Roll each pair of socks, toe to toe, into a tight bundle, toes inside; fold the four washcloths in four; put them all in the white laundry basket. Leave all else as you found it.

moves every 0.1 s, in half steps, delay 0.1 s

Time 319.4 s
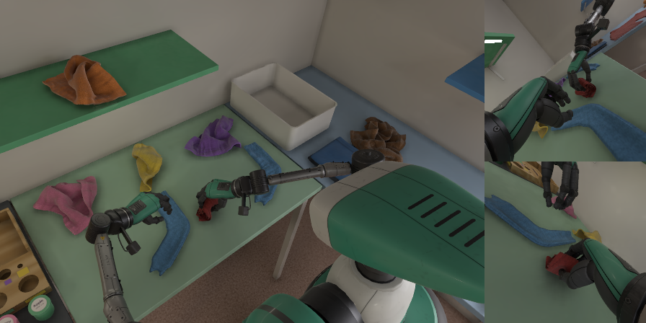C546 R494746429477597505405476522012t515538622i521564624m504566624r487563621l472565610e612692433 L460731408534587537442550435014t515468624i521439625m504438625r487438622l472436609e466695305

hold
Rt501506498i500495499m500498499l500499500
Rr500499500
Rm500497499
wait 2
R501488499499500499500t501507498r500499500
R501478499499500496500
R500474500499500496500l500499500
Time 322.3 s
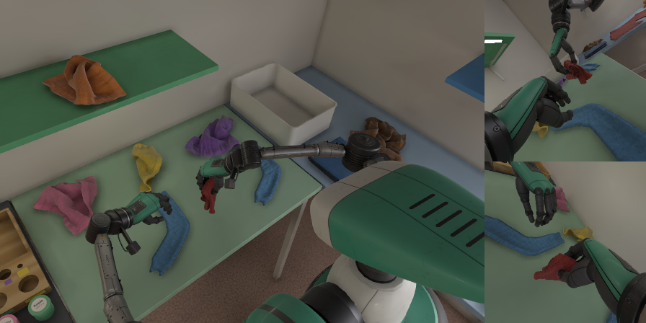C546 R494723430497600501407497536010t515537623i521562625m504563625r487558622l473560610e603679435 L460731408534587537442550435014t515468624i521439625m504438625r487438622l472436609e466695305

R522484515501504499500 L510492496499502501500t500502500i500497500m500498500r500497500l500497500
R551464534503510500500t501507498 L523484492496502507500i500498500r500498500l500498500
R571450544501514501500t501508498i500495499 L531478490493502510500t500504500i500496500m500496500r500496500l501496500
R576448547500514500500e570472508 L533476488491502508500t500502500i500499500m500499500r500499500l501499500
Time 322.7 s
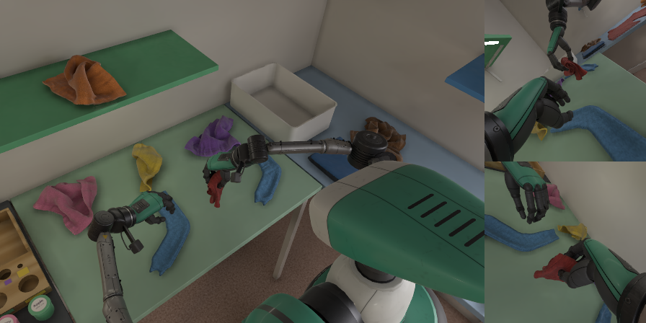C546 R501718435497600502409496540010t515537623i521562625m504563625r487558622l473560610e607678436 L463729407531588535440547435018t515470624i521437625m504437625r487436622l472434609e466694303

R575450548500514500500 L531478490491502508500t501505500i500495500m500495500r500495500l500495500
R573454549499514499500t501507498l500499500 L530482491491502508500t501501500i500499500m500499500r500499500l500499500
R575460554499514499500t500505499i500496499r500499499 L531482493493502507500t500506500i500494500m500494500r500494500l500494500
R577468556497514497500t500504499i500497499m500498500 L533484494494502505500t500501500i500499500m500499500r500499500l500499500
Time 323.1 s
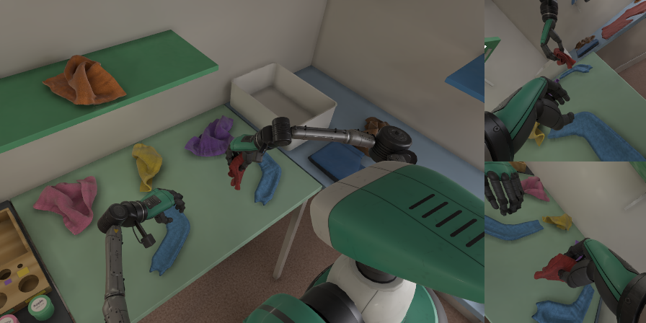C546 R517708445497600502413496550010t515537623i521562625m504563625r487558622l473559610e623673437 L469725405526592528437538433025t515474624i521433625m504433625r487432622l472430609e464691299

R580476559499514496500 L534486496494502505500t500506500i500493500m500494500r500494500l500494500
R579478561499512496500t501503499i500498499r500499500 L534486496494502505500t500501500i500499500m500499500r500499500l500499500
R579480561497512497500t500502500m500499500e554484485 L533486497494502505500t500506500i500494500m500494500r500494500l500494500
R580482562497514497500t500501500i500498500e553484483 L533488497496502504500t500501500i500499500m500499500r500499500l500499500
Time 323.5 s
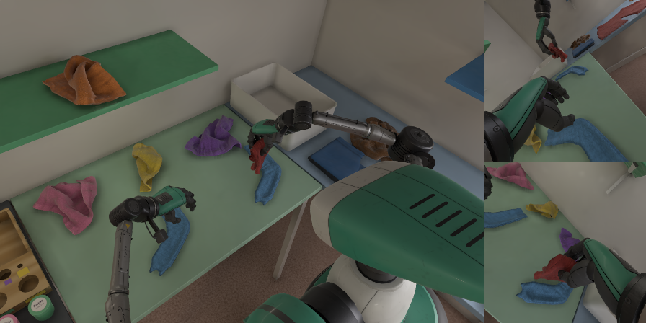C546 R534703459499600501419499558011t515536624i521562625m504562625r487558622l473559609e636670435 L476722404522595524434533432034t515478624i521428625m504428625r487428622l472426609e463688297

R580480562497514497500e549488482 L533488497496502504500t500507500i500494500m500494500r500494500l500494500
R580480562497514497500r500499500l500499500e543490482 L533486497494502505500t500501500i500499500m500499500r500499500l500499500
R580482562499514496500 L534486498494502505500t500506500i500494500m500494500r500494500l500494500
R577486562499514496500r500498500 L535490497494502505500t500501500i500499500m500499500r500499500l500499500
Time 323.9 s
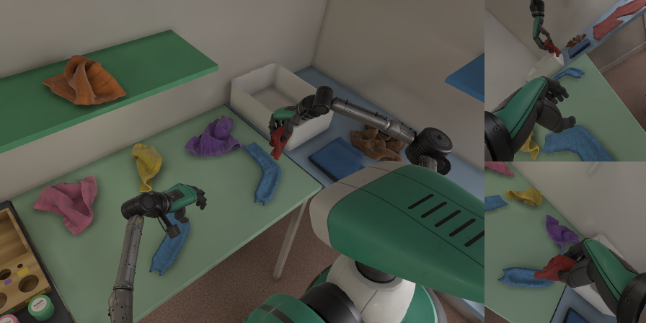C546 R551699472501600499425501566012t515534624i521562626m504562626r487557622l473559610e647667431 L483719404519596520432527432043t515482624i521424625m504424625r487423622l472421609e462686297

R573486561497514497500t500502500 L534490498496504504500t500506500i500494500m500494500r500494500l500494500
R569490559497512497500 L530490500496504504500t500501500i500500501m501500500r501500500l500498500
R566494556497510497500 L531492501496502504500t500506500i500495500m500494500r500494500l500495500
R563494556499508499500m500498500l500499500 L531494501497502503500t500501500i499500500m500499500r500499500
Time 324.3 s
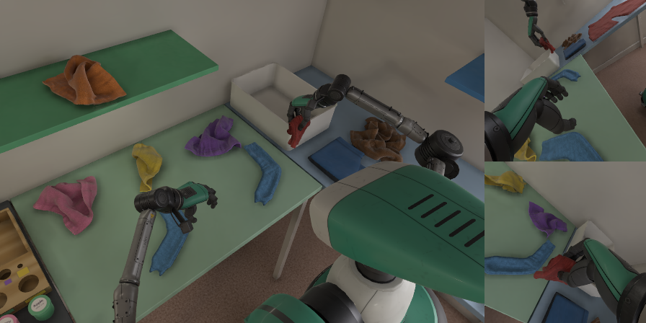C546 R567697485503600497432505573013t515534625i521562626m504562625r487556622l473558609e653667428 L490717403516597516430522432051t515486624i521420626m504420625r488420622l472416610e462685299

R560496556499508499500 L530494502497504503500t500506500i500494500m500494500r500494500l500496500
R562498557500510497500 L530494502496504504500t500501500i500499500m500500499r500500499l501499500
R563498556500510497500 L531496501496502504500t500506500i500494500m500495500r500495500l500497499
R563496556499510499500r500499500 L531496501496502504500t501501500i500499500m500499500r500499500
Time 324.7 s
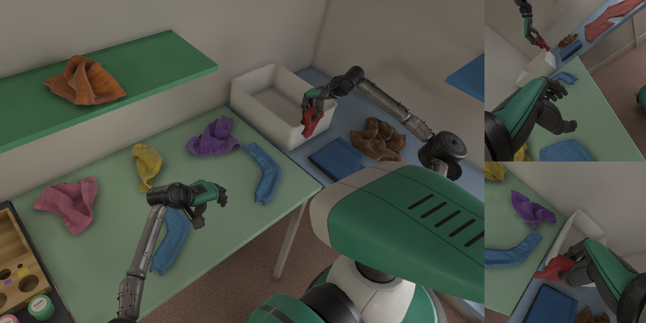C546 R580696498504600495437506577013t515534625i521562626m504561626r487556622l472557609e655667427 L497716404514598513428519433059t514490624i521416626m504416625r487416621l473412610e462684302

R560496556499510499500 L530494502497504506500t501506500i500494500m500494500r500494500l500497499
R559496554499508499500e491492505 L528494501t500508500i500492500m500492500r500492500l501496499
R544498538499506499500 L520496501497502503500t500508500m500492500r500492500
R519498515 Ll500496499
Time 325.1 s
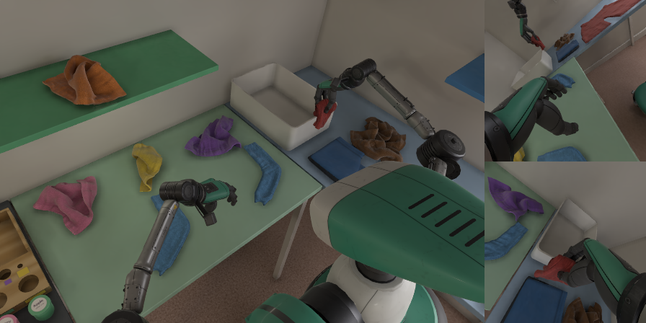C546 R593695510505600493442508581013t515534625i521562626m504561626r487556622l472557609e654666428 L503715404511599510426515434074t515498624i521408626m504409625r487408622l473408608e462682305

R501500501 L501500499
R497498500501500499500
R499498499
hold
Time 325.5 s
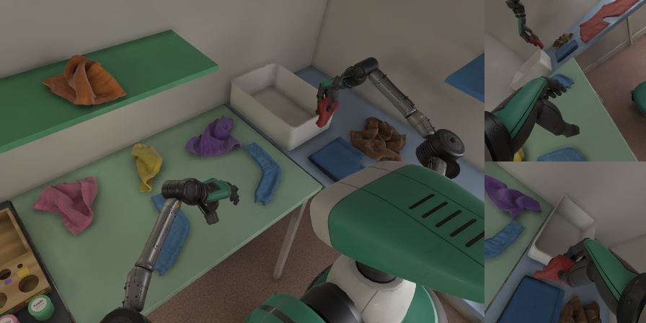C546 R594695510505600493443509582013t515534625i521562626m504561626r487556622l472557609e653666428 L503715404510599509426514434080t515501624i521406626m504406625r487405622l473406607e462682305

B501500500
B504498500
B511495500
B518492500
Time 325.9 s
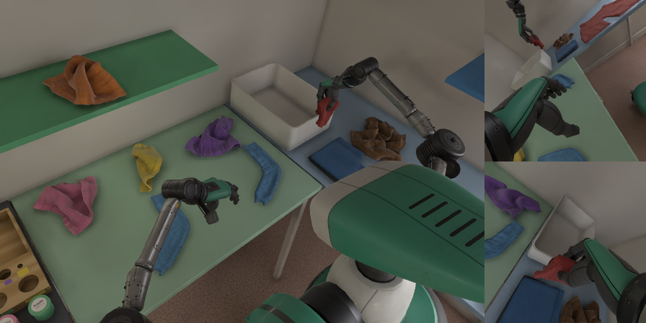C546 R594695511505600494443508582013t515534625i521562626m504561626r487556622l472557609e653666429 L503715405510599510426514434080t515501624i521406626m504406625r487405622l473406607e462682306

B524489499
B529486499
B533485500
B535484500
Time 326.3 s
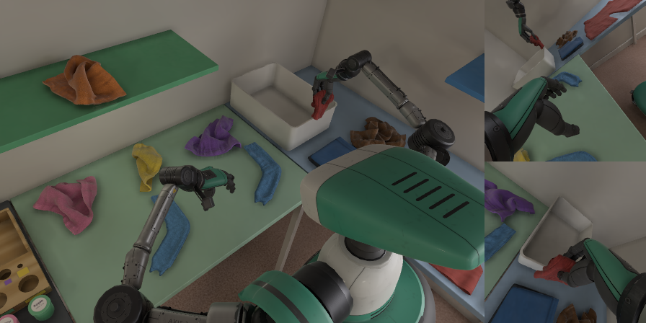C546 R591695523505600493443508582013t515534625i521562626m504561626r487556622l472557609e651666439 L500715417510599510426514434080t515501624i521406626m504406625r487405622l473406607e459682317

B537483499
B537483499
B536484499
B533485499
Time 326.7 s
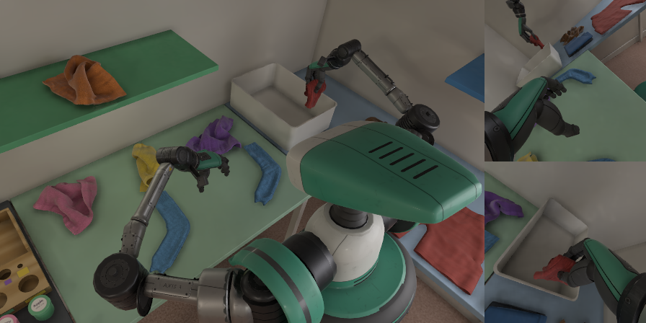C546 R586696540505600493443509582013t515534625i521562626m504561626r487556622l472557609e646666455 L495715434510599509426514434080t515501624i521406626m504406625r487405622l473406607e454682333

B529486500
B524489500
B519492500
B512495499
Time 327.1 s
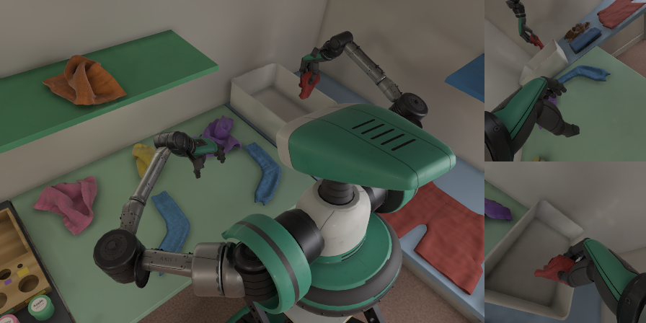C546 R583696553505600493443509582013t515534625i521562626m504561626r487556622l472557609e643666469 L492716447510599509426514434080t515501624i521406626m504406625r487405622l473406607e451682347

B505497500
hold
hold
hold
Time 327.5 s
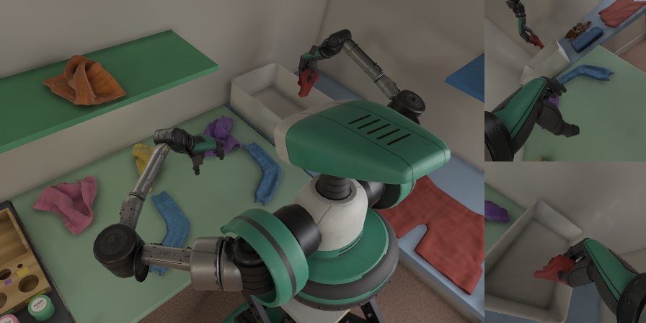C546 R583695555505600493443509582013t515534625i521562626m504561626r487556622l472557609e642666472 L491715449510599509426514435080t515501624i521406626m504406625r487405622l473406607e450682351

hold
hold
hold
hold
